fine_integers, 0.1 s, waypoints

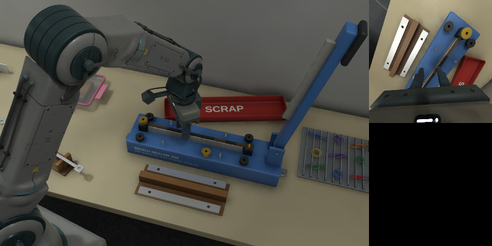R 503 -151 119, 0 -1 -100, 67 75 0, 34. Base. Camera -138 -466 951, 60 29 -75, 45 -89 2
50301,-15107,11901,11188,29287,-71,3367,0,0,0

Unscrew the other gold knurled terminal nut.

50293,-12909,11979,17581,25924,-141,3367,5,-1,5
